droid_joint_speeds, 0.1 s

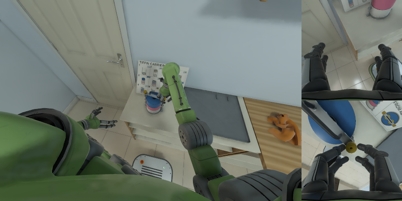R joints -25 3 84 22 53 -138 129, 518 3 191, 0 0 -100, 61 -79 0, 28, tips 18 -22 147, 18 21 147, -18 17 146, -18 -16 145. L joints 72 -63 84 76 87 -119 34, 329 375 133, 69 -24 -68, -44 -89 -13, 126, tips 18 74 147, 18 -74 147, -18 -74 147, -18 74 147. Torso joints 758. Base. Camera 102 16 773, 55 12 -83, 21 -98 0

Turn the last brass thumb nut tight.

[0.06, 0.24, -0.42, 0.41, 0.36, -0.49, -1.86, 0.74, 0.000, 0.000, 0.000, 0.000, 0.000, 0.000, 0.000, 0.016, -0.003, 0.000, -0.019, -0.003, 0.00, -0.23, 0.36, -0.16, -0.02, 0.04, -0.05, 0.00, 0.000, 0.000, 0.000, 0.000, 0.000, 0.000, 0.000, 0.000, 0.000, 0.000, 0.000, 0.000, -0.037, 0.000, 0.000, 0.00]
